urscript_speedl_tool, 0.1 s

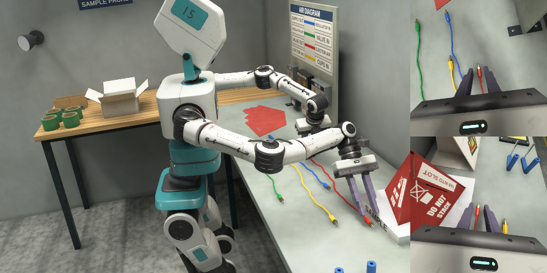R 413 749 1028, 10 77 -64, -99 0 -16, 32. L 342 750 1513, -6 90 44, 99 0 12, 32. Base. Camera 795, -5 39 92, 99 12 0

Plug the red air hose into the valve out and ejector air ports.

speedl(in_tool([-0.045, 0.001, 0.054, 0.00, 0.00, 0.00]), a=5) # right
rq_move(192) # right
speedl(in_tool([-0.031, -0.003, 0.065, -0.04, 0.00, -0.01]), a=5) # left
rq_move(190) # left
set_base([0.000, 0.000, 0.00])
